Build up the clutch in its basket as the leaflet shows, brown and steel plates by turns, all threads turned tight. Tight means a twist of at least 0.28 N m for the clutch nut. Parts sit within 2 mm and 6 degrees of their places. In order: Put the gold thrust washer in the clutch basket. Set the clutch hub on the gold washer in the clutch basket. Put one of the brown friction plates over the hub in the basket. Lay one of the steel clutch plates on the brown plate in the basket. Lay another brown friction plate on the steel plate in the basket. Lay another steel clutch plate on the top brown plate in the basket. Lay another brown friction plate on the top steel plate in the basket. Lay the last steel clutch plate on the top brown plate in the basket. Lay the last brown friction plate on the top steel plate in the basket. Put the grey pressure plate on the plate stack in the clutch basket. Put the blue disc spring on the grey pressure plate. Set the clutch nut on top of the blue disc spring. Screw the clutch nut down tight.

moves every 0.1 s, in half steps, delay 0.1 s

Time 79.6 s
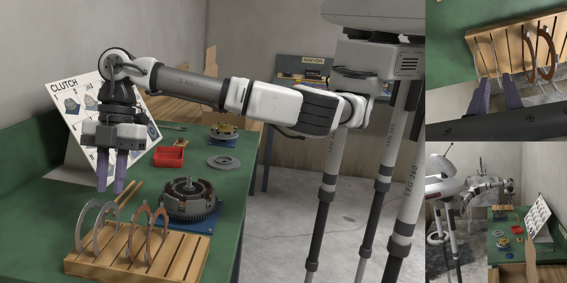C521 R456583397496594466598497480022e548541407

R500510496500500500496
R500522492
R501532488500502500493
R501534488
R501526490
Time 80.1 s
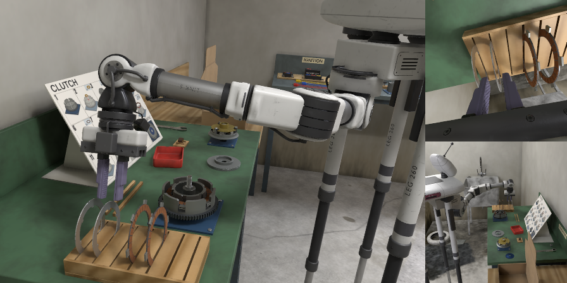C521 R456587395496594466598497480022e549543406

R500514496500500498500
hold
hold
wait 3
R500500500500500500485
hold
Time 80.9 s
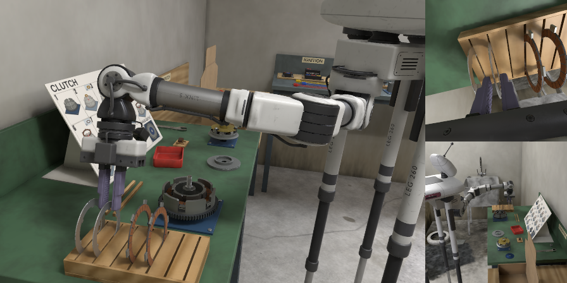C521 R456590394497594466598496479015e549544406

hold
hold
hold
hold
R500488500
R498466500
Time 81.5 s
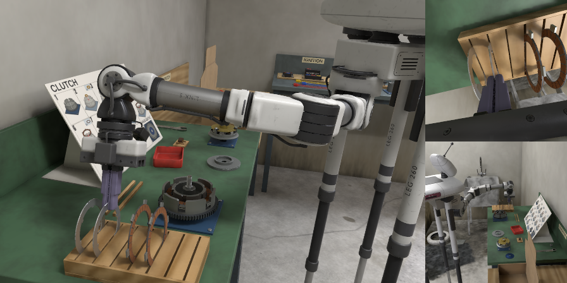C521 R456590394497594466598496479001e549544406

R502444504502502504500
R509434511507506510500
R525448519515512519500e560502465
R540472530524518529500e589526447
R550494539530522536500e616554439
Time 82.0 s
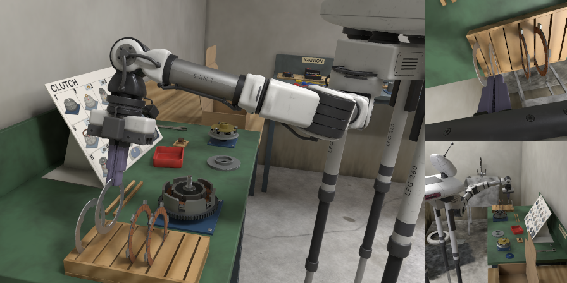C521 R459578397486595473596506474001e554540403

R554498543532524540500
R556498543532524540500
R558498543534524540500
R558496543534524540500
R557494545534526540500
